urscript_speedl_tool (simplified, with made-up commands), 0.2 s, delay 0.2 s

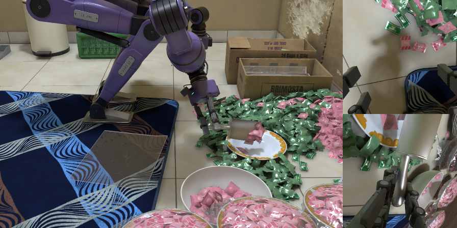R 147 619 1074, 27 69 -67, 34 -72 -61, 19. L 119 580 1545, 0 100 0, 0 0 -100, 128. Camera 745, 0 47 88, 100 0 0

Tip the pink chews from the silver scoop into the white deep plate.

right: speedl(in_tool([0.010, 0.027, -0.012, 0.69, -0.17, 0.08]), a=5)
right: rq_move(255)
left: speedl(in_tool([0.000, 0.000, 0.000, 0.00, 0.00, 0.00]), a=5)
left: rq_move(0)
